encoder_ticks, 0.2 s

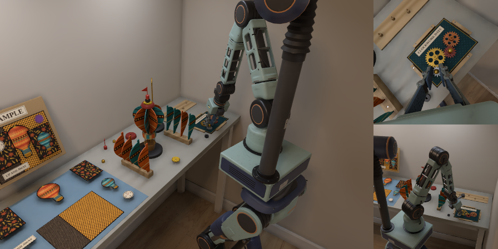R joints 19 29 1 138 1 -13 -1, 443 -137 42, 41 -14 -90, -32 -95 0, 21. Torso joints 377. Base. Camera -421 797 794, 64 -57 -52, -65 -76 3
2265,2380,2057,3623,2060,1895,2038,21,377,0,0,2048

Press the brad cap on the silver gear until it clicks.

2265,2355,2056,3620,2060,1924,2038,21,377,0,0,2048
